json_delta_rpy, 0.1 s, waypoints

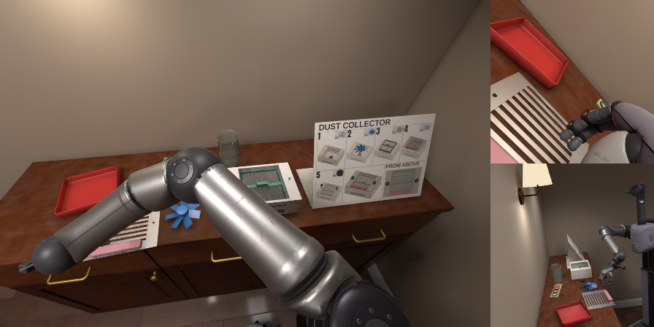R 534 133 951, 13 2 -99, 91 -39 12, 28, tips 12 19 104, 20 60 106, 5 60 106, -8 33 55. Base. Head -33 46. Camera 119 -44 1485, 58 -39 -72, -55 -83 0

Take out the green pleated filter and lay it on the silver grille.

{"arm": {"position": {"x": -7.4, "y": -43.3, "z": 24.3}, "rotation": {"roll": 7.1, "pitch": -12.8, "yaw": -0.8}, "thumb": {"thumb_x": -0.1, "thumb_y": 0.2, "thumb_z": 0.0}, "index": {"index_x": -0.1, "index_y": 0.0, "index_z": 0.0}, "middle": {"middle_x": 0.0, "middle_y": -0.1, "middle_z": 0.0}, "ring": {"ring_x": 0.0, "ring_y": 0.1, "ring_z": 0.4}}, "base": {"forward": -0.1, "left": 0.1, "turn_left": 0.0}, "head": {"pan": 0.6, "tilt": -0.2}}
